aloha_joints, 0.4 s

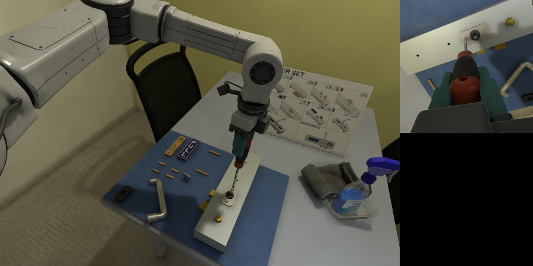R joints 12 99 99 94 -98 -80 25, 572 -421 1018, 1 0 -100, -77 64 -1, 32. Torso joints 440. Base. Camera 165 -265 1415, 76 -8 -65, -5 -100 6
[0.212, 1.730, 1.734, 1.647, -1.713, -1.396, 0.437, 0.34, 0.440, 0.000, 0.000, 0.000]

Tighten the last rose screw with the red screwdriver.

[0.220, 1.766, 1.776, 1.656, -1.751, -1.351, -0.549, 0.24, 0.442, 0.000, 0.000, 0.000]
